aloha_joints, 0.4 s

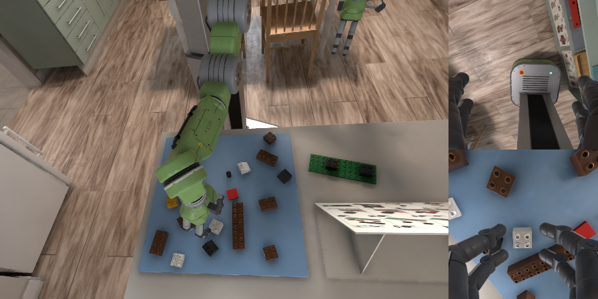R joints 77 7 45 50 134 127 -30, 185 -668 933, 0 0 -100, 5 100 0, 39, tips 18 -28 146, 18 28 147, -18 28 147, -18 -28 147. L joints -15 -49 85 74 126 140 -129, 370 117 987, 0 0 -100, 0 -100 0, 126, tips 18 74 147, 18 -74 147, -18 -74 147, -18 74 147. Torso joints 814. Base. Camera 390 -801 1565, -33 45 -83, 90 42 -13
[-0.266, -0.857, 1.475, 1.283, 2.200, 2.445, -2.247, 1.00, 0.018, 0.074, 0.147, 0.018, -0.074, 0.147, -0.018, -0.074, 0.147, -0.018, 0.074, 0.147, 1.350, 0.120, 0.782, 0.877, 2.347, 2.224, -0.520, 0.31, 0.018, -0.028, 0.146, 0.018, 0.028, 0.147, -0.018, 0.028, 0.147, -0.018, -0.028, 0.147, 0.814, 0.000, 0.000, 0.000]

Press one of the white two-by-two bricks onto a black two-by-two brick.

[-0.265, -0.857, 1.475, 1.283, 2.200, 2.444, -2.247, 1.00, 0.018, 0.074, 0.147, 0.018, -0.074, 0.147, -0.018, -0.074, 0.147, -0.018, 0.074, 0.147, 1.355, 0.141, 0.695, 0.881, 2.416, 2.117, -0.450, 0.31, 0.018, -0.027, 0.147, 0.018, 0.028, 0.147, -0.018, 0.028, 0.147, -0.018, -0.028, 0.147, 0.814, 0.000, 0.000, 0.000]
